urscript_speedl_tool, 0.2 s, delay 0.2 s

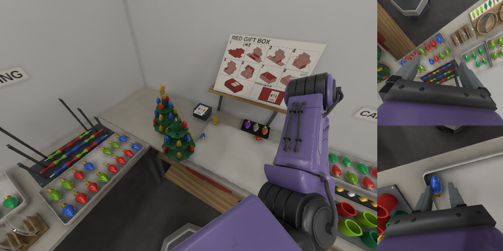R 459 671 170, 0 100 -1, -83 1 56, 40. L -553 286 108, 1 100 0, -96 0 -27, 94. Base. Head -28 46. Camera 711, 0 72 70, 100 0 0

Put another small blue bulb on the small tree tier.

speedl(in_tool([0.000, -0.003, 0.032, 0.00, 0.00, 0.00]), a=5) # right
rq_move(147) # right
speedl(in_tool([0.000, 0.000, 0.000, 0.00, 0.00, 0.00]), a=5) # left
rq_move(0) # left
set_base([-0.001, 0.000, 0.00])
set_head([0.00, 0.00])
